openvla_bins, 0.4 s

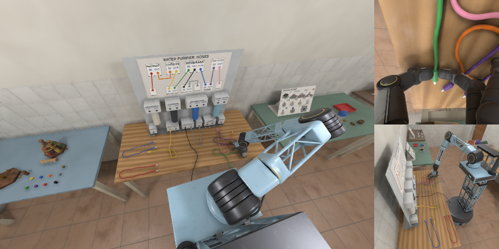R 508 260 1201, 22 53 82, -24 -79 57, 7, tips 0 -18 156, 30 117 163, 0 11 159, -30 106 171. Base. Head -16 50. Camera 1891, 0 -64 -77

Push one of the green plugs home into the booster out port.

110 94 90 127 122 122 0 128 125 130 128 123 131 128 132 131 128 122 131 128 128 128 128 128
